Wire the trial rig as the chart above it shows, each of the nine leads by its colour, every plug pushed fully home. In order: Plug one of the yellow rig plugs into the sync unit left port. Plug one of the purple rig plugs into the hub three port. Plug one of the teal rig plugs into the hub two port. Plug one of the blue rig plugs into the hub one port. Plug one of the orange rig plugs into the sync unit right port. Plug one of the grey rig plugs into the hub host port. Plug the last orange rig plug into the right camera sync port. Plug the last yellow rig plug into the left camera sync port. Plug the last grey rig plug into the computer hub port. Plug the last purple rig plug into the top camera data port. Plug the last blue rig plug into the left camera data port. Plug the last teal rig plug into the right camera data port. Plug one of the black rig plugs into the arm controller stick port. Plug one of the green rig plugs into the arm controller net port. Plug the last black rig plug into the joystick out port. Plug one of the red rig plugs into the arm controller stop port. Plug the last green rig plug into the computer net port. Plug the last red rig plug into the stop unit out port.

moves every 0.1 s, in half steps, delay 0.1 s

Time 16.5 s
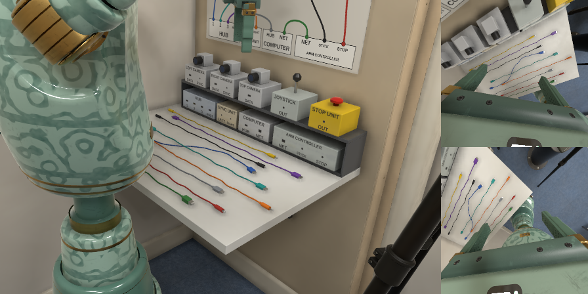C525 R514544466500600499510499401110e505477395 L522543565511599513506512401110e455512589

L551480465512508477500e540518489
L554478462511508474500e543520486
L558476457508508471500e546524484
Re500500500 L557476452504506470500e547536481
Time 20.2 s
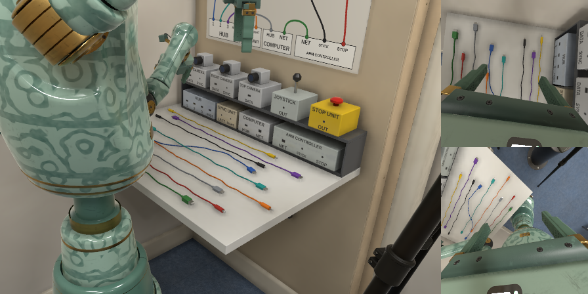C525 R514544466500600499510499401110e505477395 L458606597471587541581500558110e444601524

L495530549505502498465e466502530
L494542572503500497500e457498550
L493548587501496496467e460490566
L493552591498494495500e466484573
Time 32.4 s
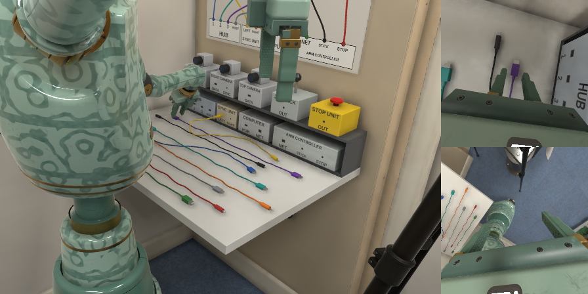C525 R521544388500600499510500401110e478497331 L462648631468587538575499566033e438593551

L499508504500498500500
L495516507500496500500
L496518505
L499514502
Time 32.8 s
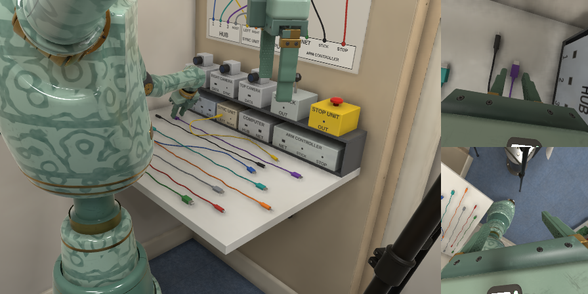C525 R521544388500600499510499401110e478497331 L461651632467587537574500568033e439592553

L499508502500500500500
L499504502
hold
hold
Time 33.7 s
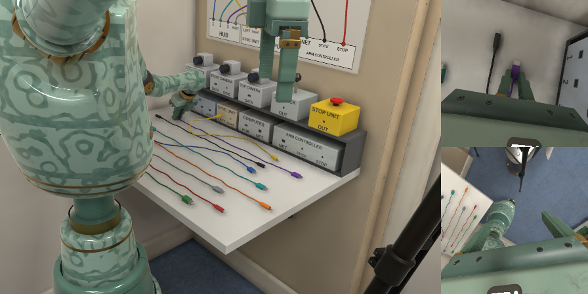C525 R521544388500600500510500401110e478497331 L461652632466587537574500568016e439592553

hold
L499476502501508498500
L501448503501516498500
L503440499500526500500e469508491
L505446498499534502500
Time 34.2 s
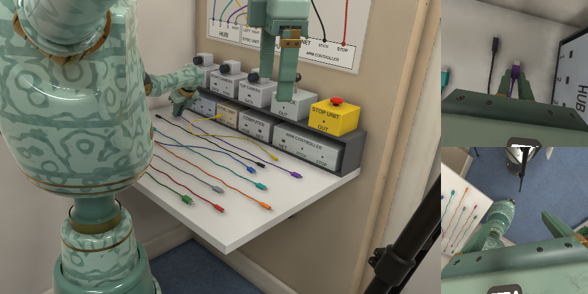C525 R521544388500600499510499401110e478497331 L462645633470587540579499561016e435594551

L507462498499536502500
L508478501500536500500
L509486499500538500500
L510490497500538500500
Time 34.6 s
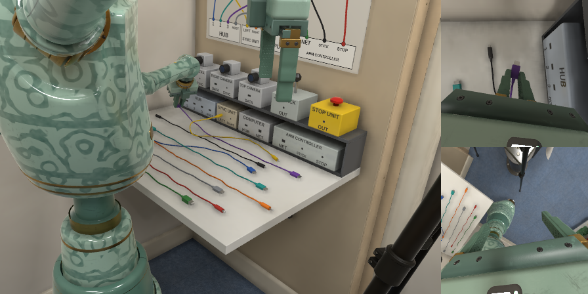C525 R521544388500600499510499401110e478497331 L463638632482587547593500537016e427594550

L510494497500538500500
L510496497500538500500e452488510
L510498497498538499500
L510498497498538499500
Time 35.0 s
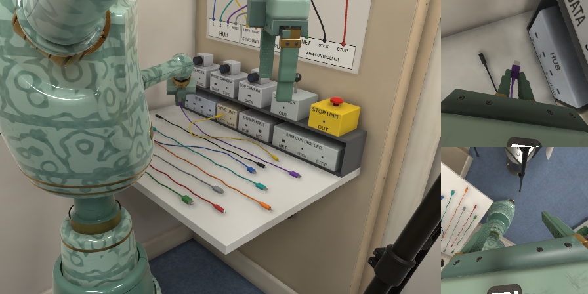C525 R521544388500600499510500401110e478497331 L466637632495587550600500508016e417592552

L510496497501538498500
L510496495501538498500
L510494495500536500500
L510496495500536500500
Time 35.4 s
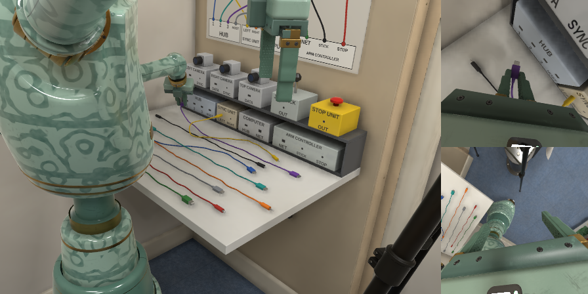C525 R521544388500600499510500401110e478497331 L468636631510587549598500479016e409588554

L510498497498538499500
L511498498498538499500
L513500498500538500500
L517504500500538500500
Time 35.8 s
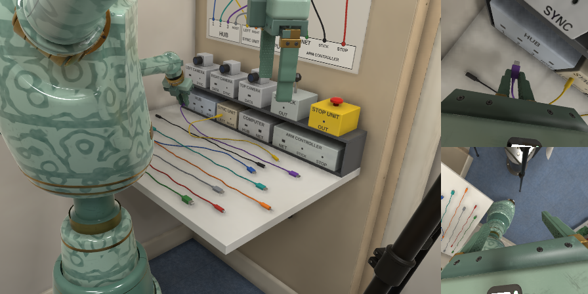C525 R521544388500600499510500401110e478497331 L471636630523587543588500452016e403584558

L523512506500536500500
L528520512500534500500
L529522514501526498500
L528522516501518498500
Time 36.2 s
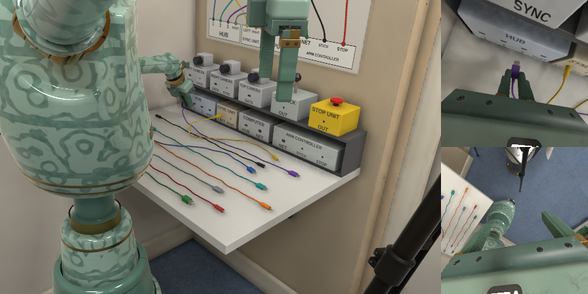C525 R521544388500600499510500401110e478497331 L476640632534587536572500431016e405580564

L521516514
L511506510500502500500
L504500506
hold
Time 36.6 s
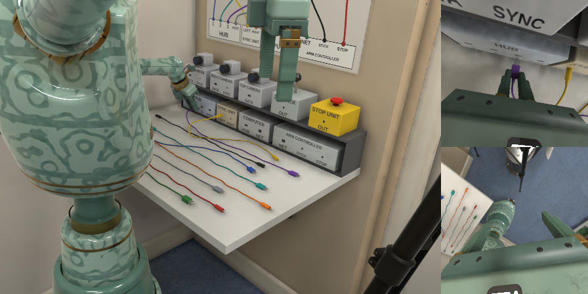C525 R521544388500600499510500401110e478497331 L480643635536587533568500427016e409580566

L500498500
hold
hold
L503498503
L508498507
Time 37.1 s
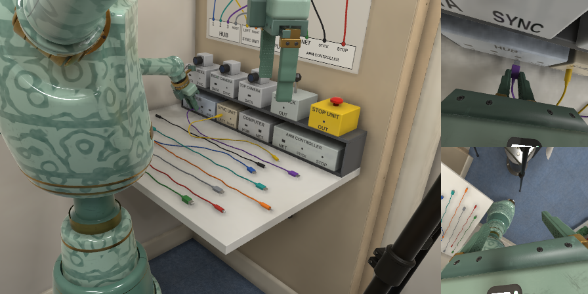C525 R521544388500600499510499401110e478497331 L480642635536587534568500427016e410580567

L509500510
L509500510
L510500508
L509498510
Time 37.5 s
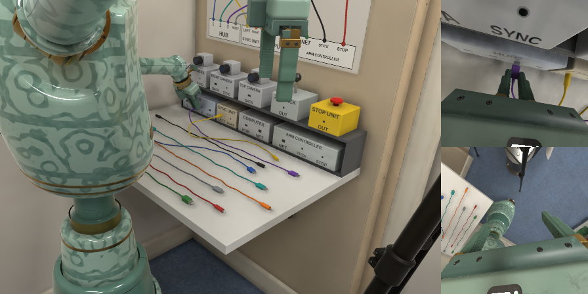C525 R521544388500600500511500401110e478497331 L482642637536587533568500427016e412579568

L512498513
L516500516
L517500517
L516500516
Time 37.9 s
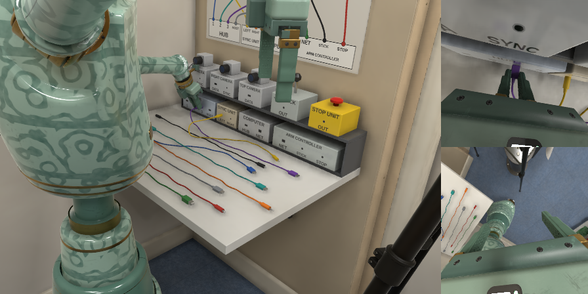C525 R521544388500600500511500401110e478497331 L483642638535588533568500427016e415579569

hold
hold
hold
L506500506
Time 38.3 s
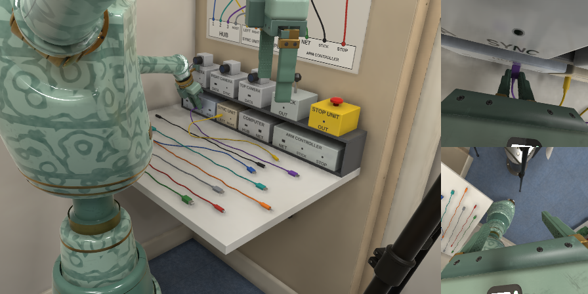C525 R520544388500600500511500401110e478497331 L483642638535588532568500426016e415579570

L500500500503500497516
L500498500
L499500497
hold
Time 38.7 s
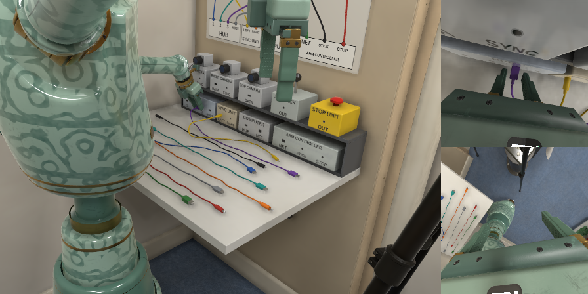C525 R521544388500600499510499401110e478497331 L484642638536587533568500426032e414579569

hold
hold
hold
L488476492500490500500
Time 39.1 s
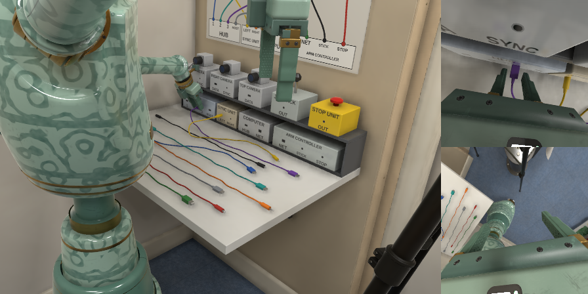C525 R521544388500600499510499401110e478497331 L483642638536587533568500426032e414579569

L478454479500482500500
L468454470500474500500
L463462468500466500500
L463472468500462500500
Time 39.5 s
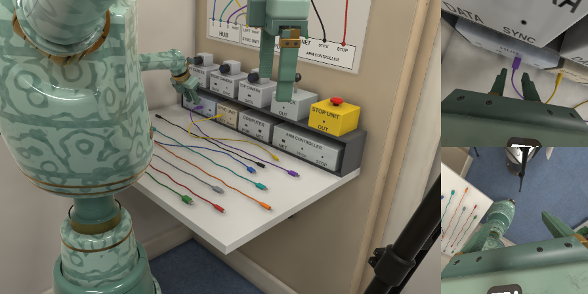C525 R521544388500600499510499401110e478497331 L477633632529587540581500441032e405580564

L465484468500462500500
L466494469500462500500
L467496467500462500500
L467498467500462500500
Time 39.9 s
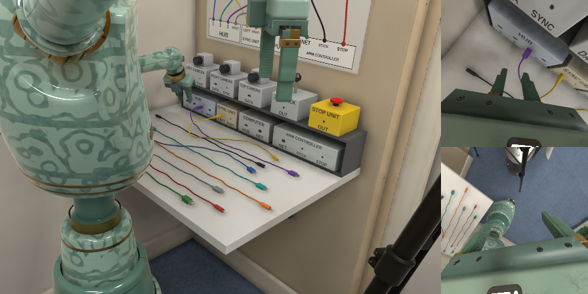C525 R521544388500600499510499401110e478497331 L470631625517587547594499466032e402586555

L465500466500462500500
L465502466500462500500
L465502466499460502500
L465502466499460502500
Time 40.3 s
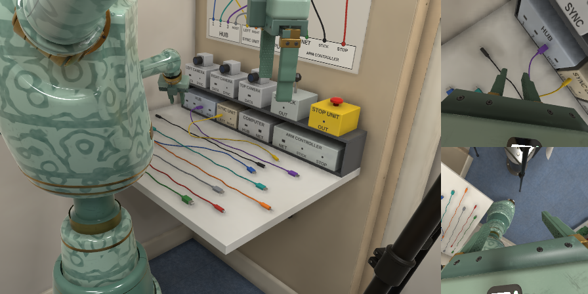C525 R521544388500600499510499401110e478497331 L462631617503587550600499495032e404592545

L465504466500462500500
L465506466500462500500
L465506466499462502500
L468510465499462502500
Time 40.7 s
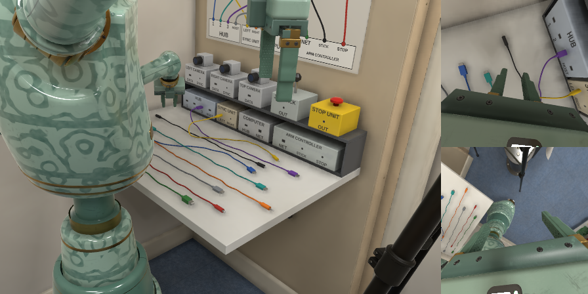C525 R521544388500600499510499401110e478497331 L454632610489587549597499524032e408597534

L468514465499462502500
L466518469500462500500
L468526472500462500500e520510467
L468540478499462502500e514506477
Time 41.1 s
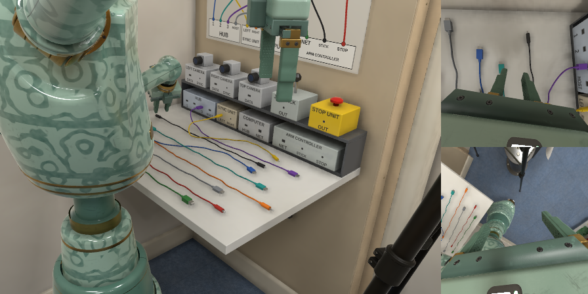C525 R521544388500600499510499401110e478497331 L447636603476587543586499551032e414600525

L469552485499466502500
L477554494500474500500
L487546502500484500500
L495526502500492500500
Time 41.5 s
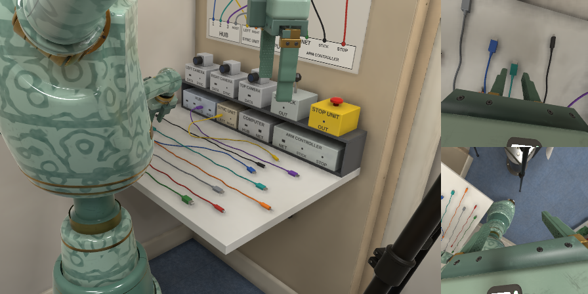C525 R521544388500600499510500401110e478497331 L442647601467587537574500567032e416601523

hold
hold
hold
L497510503500500500500
L496518505500498500500
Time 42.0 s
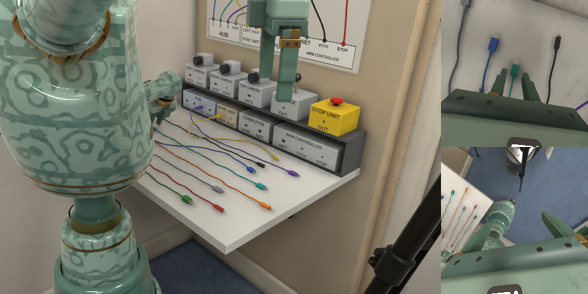C525 R521544388500600499510500401110e478497331 L442649601466587537573500568032e416601524

L496518505
L497514503
L497508501
L500504500
